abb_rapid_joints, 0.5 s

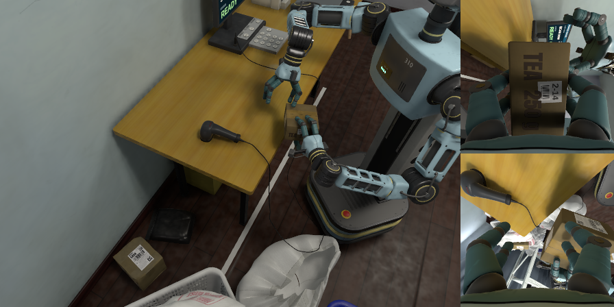R joints 74 46 -64 116 -106 85 73, 487 -97 926, 33 27 -91, -94 16 -29, 83, tips 19 -49 132, 19 50 131, -19 50 131, -19 -50 132. L joints 16 21 -20 98 -76 74 -75, 442 8 873, -5 -99 -12, -6 -12 99, 60, tips 19 40 131, 19 -37 131, -19 -37 131, -19 39 131. Torso joints 595. Camera 910 700 1767, -17 -58 -79, -96 29 -1
T_ROB_R: MoveAbsJ [74.0,45.5,-64.2,116.3,-105.7,85.2,72.8], vmax, fine, tool0;
T_ROB_R: g_MoveTo 82.7;
T_ROB_R: Set_thumb [18.6,-48.9,131.5];
T_ROB_R: Set_index [18.6,50.0,131.0];
T_ROB_R: Set_middle [-18.6,50.0,131.2];
T_ROB_R: Set_ring [-18.6,-49.6,131.5];
T_ROB_L: MoveAbsJ [16.5,21.3,-19.6,97.7,-76.0,74.0,-74.8], vmax, fine, tool0;
T_ROB_L: g_MoveTo 60.2;
T_ROB_L: Set_thumb [18.6,39.8,130.8];
T_ROB_L: Set_index [18.6,-36.6,131.1];
T_ROB_L: Set_middle [-18.6,-36.9,131.1];
T_ROB_L: Set_ring [-18.6,39.3,130.9];
Set_torso [595.3];

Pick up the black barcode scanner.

T_ROB_R: MoveAbsJ [65.1,57.1,-62.3,114.1,-109.1,61.7,43.7], vmax, fine, tool0;
T_ROB_R: g_MoveTo 49.8;
T_ROB_R: Set_thumb [18.6,-33.1,130.5];
T_ROB_R: Set_index [18.6,28.2,130.1];
T_ROB_R: Set_middle [-18.6,29.9,130.3];
T_ROB_R: Set_ring [-18.6,-29.9,130.4];
T_ROB_L: MoveAbsJ [8.6,16.9,-11.0,86.5,-59.7,79.9,-87.2], vmax, fine, tool0;
T_ROB_L: g_MoveTo 45.3;
T_ROB_L: Set_thumb [18.6,31.7,130.2];
T_ROB_L: Set_index [18.6,-21.1,129.1];
T_ROB_L: Set_middle [-18.6,-21.4,129.1];
T_ROB_L: Set_ring [-18.6,24.2,129.0];
